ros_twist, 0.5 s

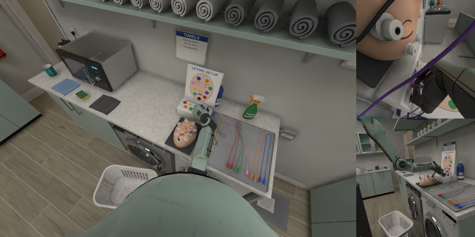R 810 -100 88, 70 -42 -57, 54 84 4, 0, tips 20 48 128, 24 72 130, 8 54 76, -13 52 68. Base. Camera 103 8 911, 60 7 -80, 11 -99 0

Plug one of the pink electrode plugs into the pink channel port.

twist: {linear: {x: 0.002, y: -0.001, z: 0.012}, angular: {x: 0.00, y: 0.00, z: 0.00}}
gripper: {position: 0.001}
thumb: {thumb_x: 0.001, thumb_y: 0.000, thumb_z: -0.002}
index: {index_x: 0.000, index_y: 0.001, index_z: 0.004}
middle: {middle_x: 0.000, middle_y: 0.000, middle_z: 0.000}
ring: {ring_x: 0.000, ring_y: 0.000, ring_z: 0.000}
cmd_vel: {linear: {x: 0.000, y: 0.000}, angular: {z: 0.000}}
